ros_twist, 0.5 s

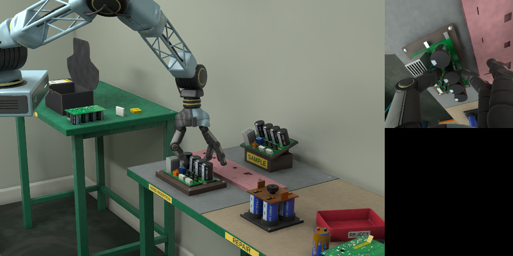R 675 -36 69, 2 -11 -99, 100 4 2, 38, tips 0 -28 174, 30 95 176, 0 34 178, -30 95 176. Base. Camera 536 -2034 748, 6 96 -27, 100 -7 0

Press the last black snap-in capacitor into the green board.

twist: {linear: {x: 0.000, y: 0.002, z: 0.041}, angular: {x: 0.00, y: 0.00, z: 0.00}}
gripper: {position: 0.042}
thumb: {thumb_x: 0.000, thumb_y: -0.010, thumb_z: 0.003}
index: {index_x: 0.000, index_y: 0.043, index_z: -0.025}
middle: {middle_x: 0.000, middle_y: -0.002, middle_z: 0.000}
ring: {ring_x: 0.000, ring_y: 0.043, ring_z: -0.024}
cmd_vel: {linear: {x: 0.000, y: 0.000}, angular: {z: 0.000}}
